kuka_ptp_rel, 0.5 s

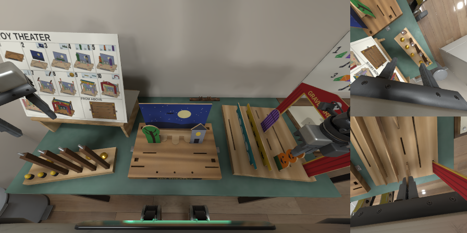R joints 100 98 -117 126 -101 78 35, 279 -396 131, -1 0 -100, -9 -100 0, 3. L joints 144 87 -127 132 -77 101 -89, 289 330 286, 0 0 -100, -71 70 0, 60. Torso joints 425. Base. Head 0 52. Camera 115 0 531, 61 0 -79, 0 -100 0

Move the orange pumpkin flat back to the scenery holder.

R: PTP_REL {A1 -1.55, A2 -0.89, A3 -1.37, A4 -0.80, A5 -1.35, A6 -2.67, A7 0.46}
R: GRIP(0.2)
